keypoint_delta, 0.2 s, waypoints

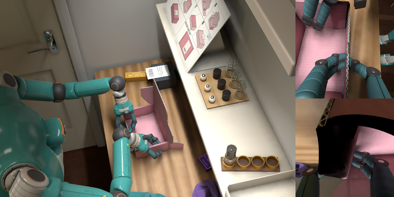R -49 1561 936, 62 77 17, -28 1 96, 33, tips 0 -23 144, 12 29 146, -12 25 146. L -184 1554 1039, 15 87 -48, -96 1 -28, 0, tips 0 11 144, 12 -3 145, -12 -3 144. Base. Camera 1595, -5 79 62, 100 6 0

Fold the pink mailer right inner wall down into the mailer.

R503502505492504508497504490t500505499i500493499m500496499 L499513501497501501497501501t500479489i500517492m500515494 B500500500
